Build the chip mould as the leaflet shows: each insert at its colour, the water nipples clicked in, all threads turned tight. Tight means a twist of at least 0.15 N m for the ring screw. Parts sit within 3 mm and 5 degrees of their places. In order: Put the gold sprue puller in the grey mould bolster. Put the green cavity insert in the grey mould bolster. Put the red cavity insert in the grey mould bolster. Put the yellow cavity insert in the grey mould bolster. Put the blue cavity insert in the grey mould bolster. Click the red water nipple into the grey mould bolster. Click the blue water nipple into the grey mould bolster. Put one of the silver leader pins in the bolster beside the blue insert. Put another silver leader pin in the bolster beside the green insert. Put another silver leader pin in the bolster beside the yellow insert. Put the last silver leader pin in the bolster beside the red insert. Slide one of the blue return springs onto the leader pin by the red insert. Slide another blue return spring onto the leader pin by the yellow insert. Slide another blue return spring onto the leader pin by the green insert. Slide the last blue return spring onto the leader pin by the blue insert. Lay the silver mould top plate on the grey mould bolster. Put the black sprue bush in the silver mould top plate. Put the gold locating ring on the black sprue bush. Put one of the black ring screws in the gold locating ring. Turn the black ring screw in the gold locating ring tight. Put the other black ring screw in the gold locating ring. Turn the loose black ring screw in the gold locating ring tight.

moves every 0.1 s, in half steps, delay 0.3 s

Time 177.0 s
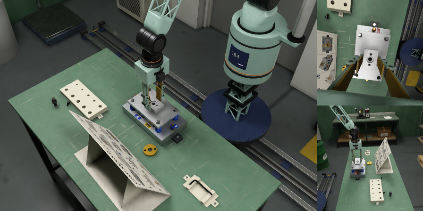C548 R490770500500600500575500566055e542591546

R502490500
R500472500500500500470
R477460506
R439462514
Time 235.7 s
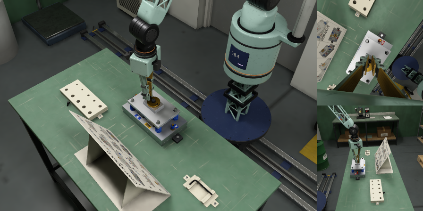C548 R484763506500600499558501582011e542587552

R508500501500584498500
R508500501500584498500
R508500499500572498510
R502500498500514498506
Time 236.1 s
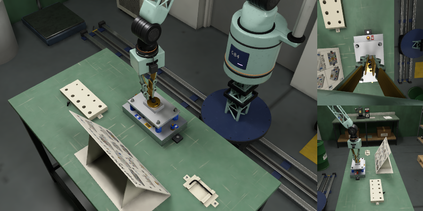C548 R485764507499600499594501534011e543586553

R496500498500452498500
R492500499500422498500
R492500499500416500500
R491500495500416500500
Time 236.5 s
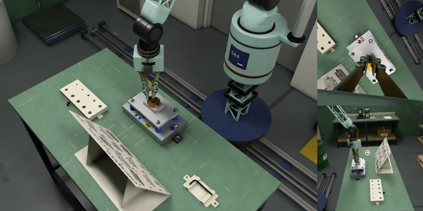C548 R486764506500600500600500506018e543586553

R491500495500416500500
R493500493500416500500
R495500492500416500500
R497500492500416500500
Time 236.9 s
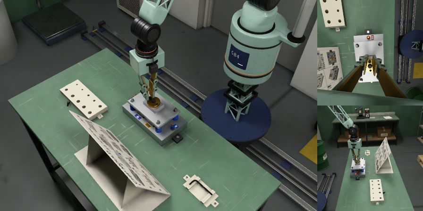C548 R484764506500600500578500562018e542587552

R497500492500418500500
R499500492500422500482
R500500498500472500500
R500500504500538500500
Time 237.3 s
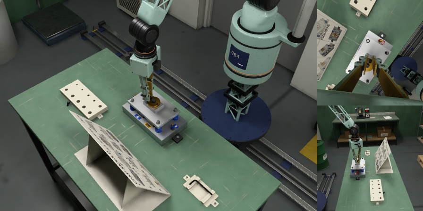C548 R483764504500600500528500596018e542588552

R501500508498576500500
R503500508498584500500
R503500508500584500500
R505500508502584500500
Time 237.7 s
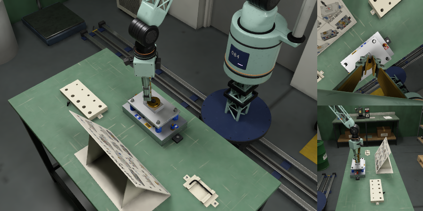C548 R483764504500600500524500597012e542588552

R507500505502584500500
R507500505502584498500
R508500503500584498500
R508500503500582498500
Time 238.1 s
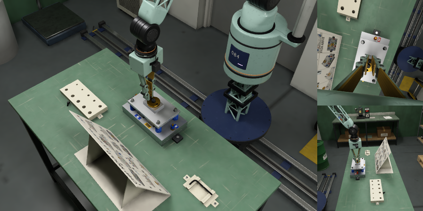C548 R484764506499600499576501565011e543587553

R508500501500582498510
R504500502500540498506
R498500500500474498500
R494500501502430498500
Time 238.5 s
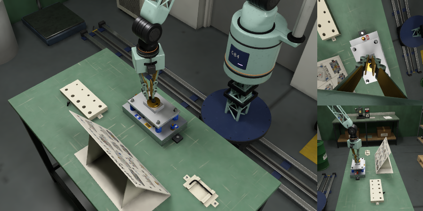C548 R486764507499600500600501510011e543586553

R492500499500416500500
R492500497500414502500
R491500495500416502500
R493500493500416500500
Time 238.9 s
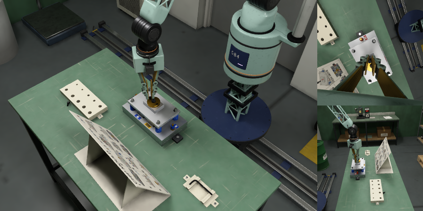C548 R486764507501600500596499529018e542587553

R493500493500416500500
R493500493500418500500
R497500492500418500500
R499500492500418500500
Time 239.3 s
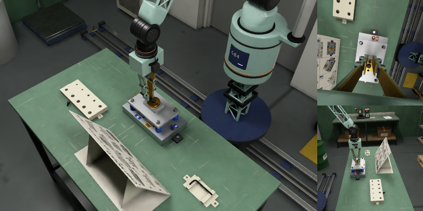C548 R484764505500600500561500580017e542587552

R499500494500448500483
R500500500500512500500
R501500506500564500500
R503500510500582500500
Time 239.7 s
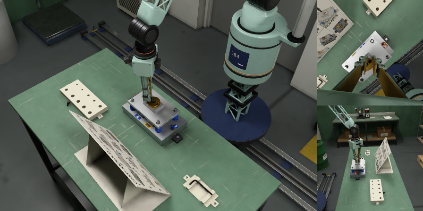C548 R483763504500600500506500600017e542588551

R503500508500584500500
R505500508500584500500
R507500507500584500500
R507500505500584500500
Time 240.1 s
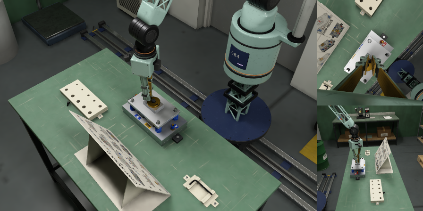C548 R484764505500600500547500588012e542587552

R508500503502584498500
R508500503502582498500
R508500501500582498500
R506500501498562498510
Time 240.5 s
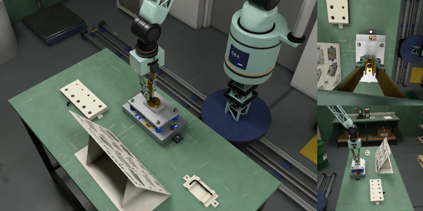C548 R485764506499600499590501545011e543586553

R500500500500502498506
R494500501500444498500
R492500499500418498500
R492500497500416500500
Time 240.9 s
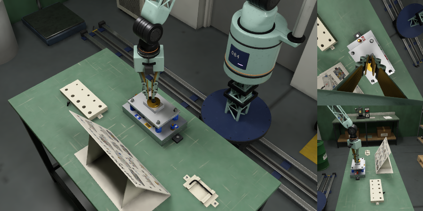C548 R486764507499600500600501497018e543586553

R491500495500416500500
R493500495500416500500
R493500495500418500500
R495500492500418500500
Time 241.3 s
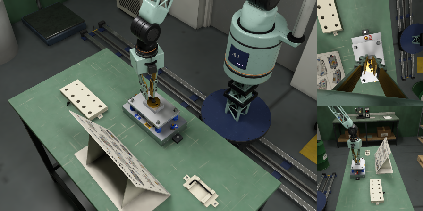C548 R485764506500600500585500552018e542587553

R495500492500416500500
R497500492500416500500
R499500492500428502482
R500500496500486502500
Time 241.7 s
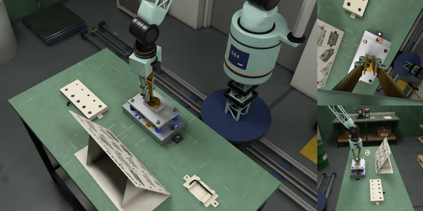C548 R483764505500600500540500592018e541588552

R502500504500548500500
R503500508498580500500
R503500510500584500500
R505500508500584500500
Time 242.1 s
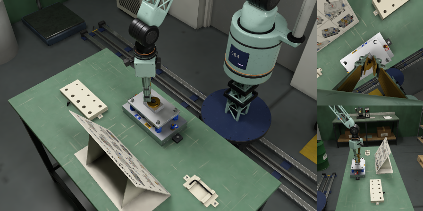C548 R483764504500600500512500599012e542588551

R505500508500584498500
R507500505500584498500
R507500505502582498500
R508498503502582500500
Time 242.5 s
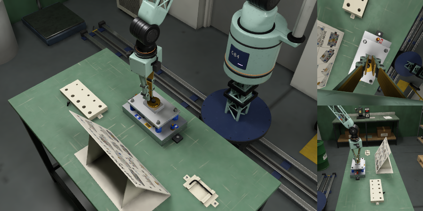C548 R484764506499600499567501574011e542587553

R508500503502582498500
R508500501500578498510
R504500500500528498506
R496498500500464498500
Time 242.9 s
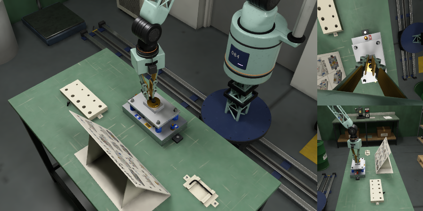C548 R486764507499600500598501522011e543586552

R492500499500426498500
R492500497500416498500
R491500495500416500500
R491500495500416500500
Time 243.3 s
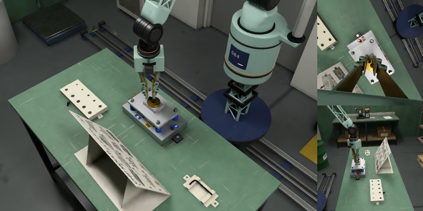C548 R486764507500600500599500517018e543586553

R493500495500416500500
R495500494500416500500
R495500492500416500500
R497500492500418500500
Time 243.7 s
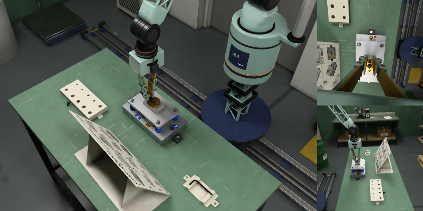C548 R484764506500600500570500571018e542587552

R499500492500418500482
R500500496500460500500
R500500502500526500500
R501502506498570500500
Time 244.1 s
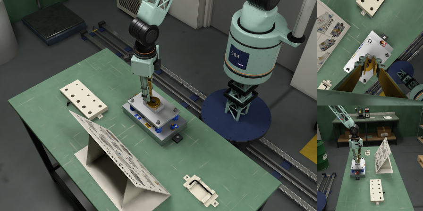C548 R483764504500600500516500599018e542588551

R503500508498584500500
R505500508500584500500
R505500508502584500500
R507500507502584498500
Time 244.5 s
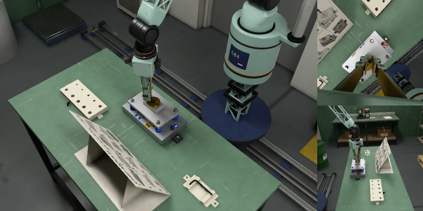C548 R484763505500600499535501594012e542587552

R507500505500584498500
R508500503500582498500
R508500503502582498500
R508500501502582498500
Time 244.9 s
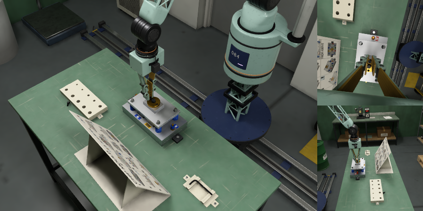C548 R485764506499600499583501555011e543586553

R508500501500568498500
R504500502498536498500
hold
hold
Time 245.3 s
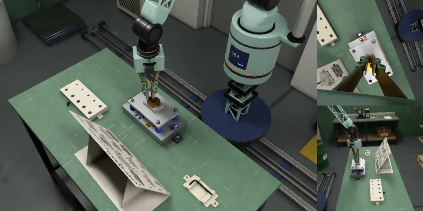C548 R486764507499600500600501498011e544586553

R496500500504464500510
R492500501504430500506
R492500499502414500500
R492498497500414500500
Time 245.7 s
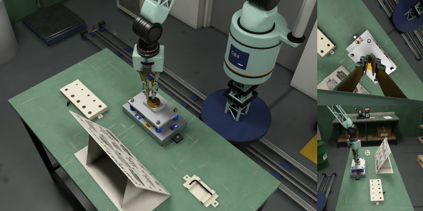C548 R487764507500600499600500491011e543586553

R491500495500416500500
R491500495500418500500
R493500495500418500500
R495500494500418500500
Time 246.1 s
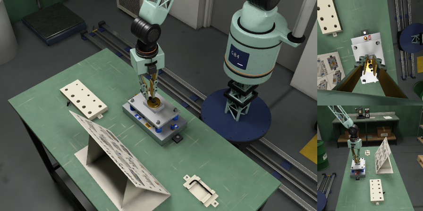C548 R485763506500600501586500551018e542587552

R497500492500416500500
R497500490500416498500
R499500492500422498482
R500502496500474500500
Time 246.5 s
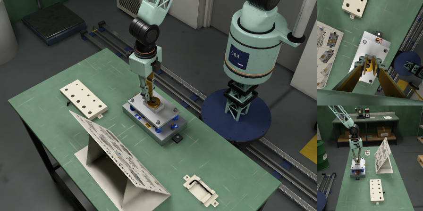C548 R484764505500600501542499591018e542588552

R500500504500538502500
R501500508500576502500
R503500510500584500500
R505500508500584500500
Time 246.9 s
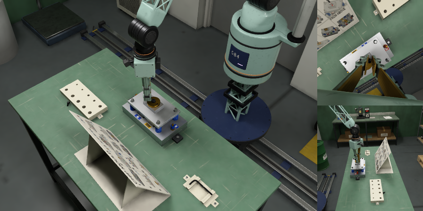C548 R483764504500600501508499600012e542588551

R505500508500584500500
R507500507502584500500
R507500505502584500500
R509500505500582500500
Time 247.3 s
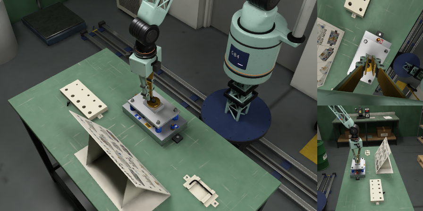C548 R484764506500600500564500577011e542587552

R508500503500582500500
R508500501500582498510
R504500502502540498506
R498500500502474498500
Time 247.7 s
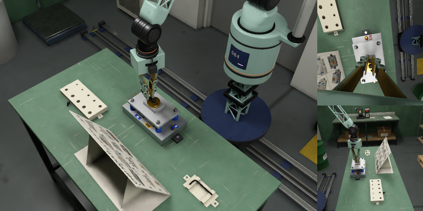C548 R486764507499600500597501526011e543586553

R494500499500430498500
R492500497500416498500
R492498497500416500500
R491500495500416500500
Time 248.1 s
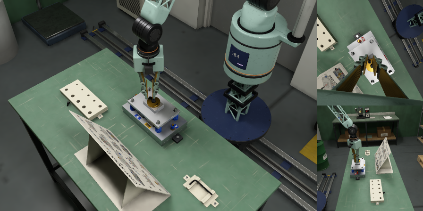C548 R486764507500600501599500515018e543587552

R493500495500416500500
R493500493500416498500
R495500492500418498500
R495500492500418500500
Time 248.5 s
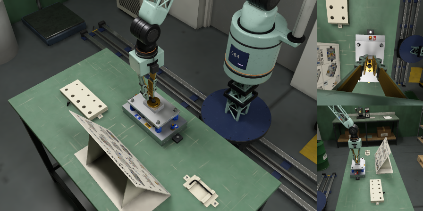C548 R484763506500600501571499570018e542587552

R499500492500418500500
R499500494500448500482
R500502500500512500500
R501500506500562500500
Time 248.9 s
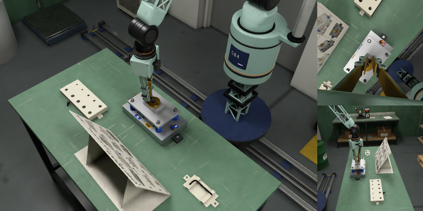C548 R483763504500600501518499598018e542588551

R503500510500582502500
R505500510500586502500
R505500508500584500500
R507500507500584498500
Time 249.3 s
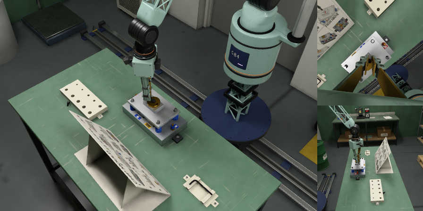C548 R483763505500600501531499595011e542588552

R507500505502584500500
R509500505502582500500
R508500501502582500500
R508500501500582498500
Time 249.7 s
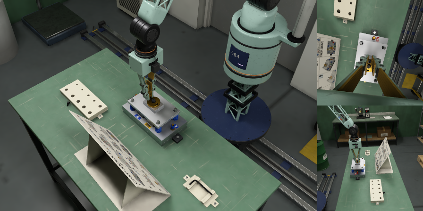C548 R484763506500600500581500558011e542587553

R508500499500562498510
R500500500500502498507
R494500499500444498500
R492502499500418498500
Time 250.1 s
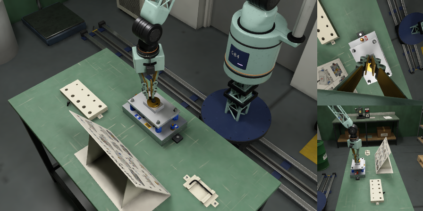C548 R486763507500600501600500503010e543586552

R492502497500414498500
R492500497500416500500
R493500495500416500500
R495500494500416500500
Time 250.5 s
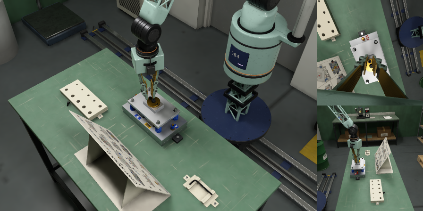C548 R485764507500600501592499539018e542587552

R495500492500418500500
R495500492500418498500
R497500490500418498500
R497500492500428500482
